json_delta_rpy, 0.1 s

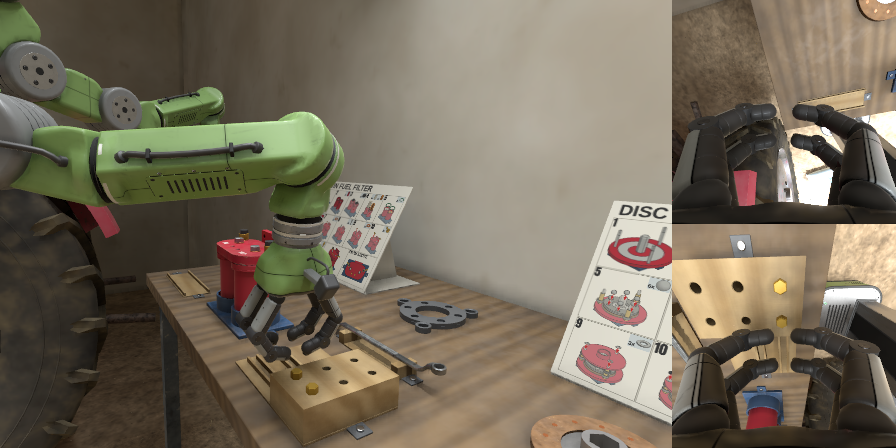R 412 -292 874, 0 14 -99, -100 0 0, 17, tips 18 -17 131, 18 16 131, -18 16 130, -18 -16 131. L 529 458 1032, 0 0 -100, -24 -97 0, 15, tips 19 15 131, 18 -16 131, -18 -15 131, -18 16 131. Base. Camera 195 -734 1109, 54 83 -14, 84 -54 2

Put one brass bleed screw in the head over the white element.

{"right": {"position": {"x": 0.3, "y": -0.8, "z": -1.5}}}
